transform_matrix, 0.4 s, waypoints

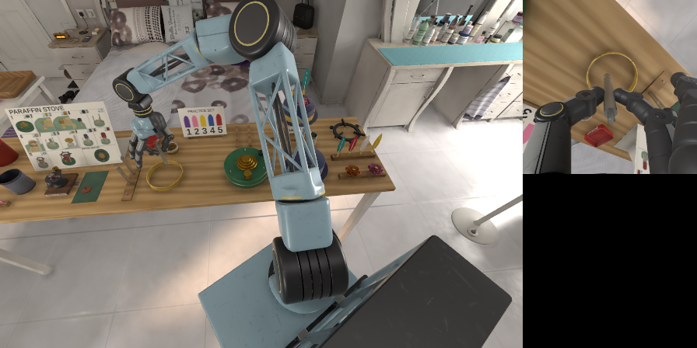R 760 141 216, 0 6 -100, -8 99 6, 9, tips 0 -19 175, 30 95 176, 0 14 178, -30 98 175. Base. Camera 2 160 871, 50 -35 -79, -57 -82 0
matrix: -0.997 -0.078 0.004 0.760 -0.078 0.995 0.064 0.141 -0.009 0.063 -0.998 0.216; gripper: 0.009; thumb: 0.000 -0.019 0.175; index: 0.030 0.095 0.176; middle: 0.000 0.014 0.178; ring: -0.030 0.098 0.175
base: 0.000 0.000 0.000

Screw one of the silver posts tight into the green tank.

matrix: -0.860 -0.510 -0.026 0.741 -0.511 0.858 0.050 0.038 -0.003 0.057 -0.998 0.216; gripper: 0.000; thumb: 0.000 0.000 0.167; middle: 0.000 -0.017 0.162; ring: -0.030 0.098 0.176
